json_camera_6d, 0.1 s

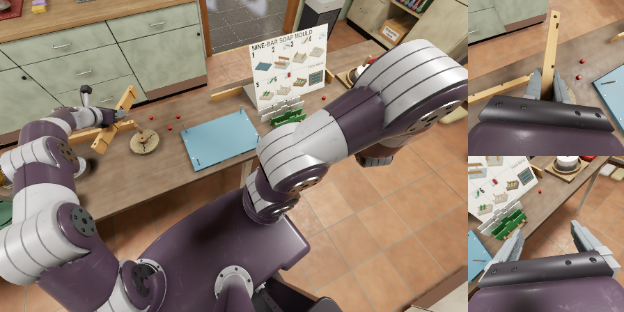R 398 -94 659, 26 -39 88, 96 22 -18, 94. L -473 -179 783, 14 -31 94, 98 18 -8, 22. Base. Camera 771, 0 -47 -88
{"right": {"position": [0.398, -0.094, 0.659], "rotation": [0.125, -0.892, -0.435, 0.957, 0.224, -0.183], "gripper": 0.094}, "left": {"position": [-0.473, -0.179, 0.783], "rotation": [0.146, -0.934, -0.327, 0.980, 0.182, -0.082], "gripper": 0.022}, "base": [0.000, 0.000, 0.000]}

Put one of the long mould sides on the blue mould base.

{"right": {"position": [0.397, -0.094, 0.658], "rotation": [0.124, -0.891, -0.436, 0.957, 0.224, -0.184], "gripper": 0.094}, "left": {"position": [-0.473, -0.179, 0.782], "rotation": [0.145, -0.934, -0.327, 0.980, 0.181, -0.082], "gripper": 0.000}, "base": [-0.003, 0.032, -0.124]}
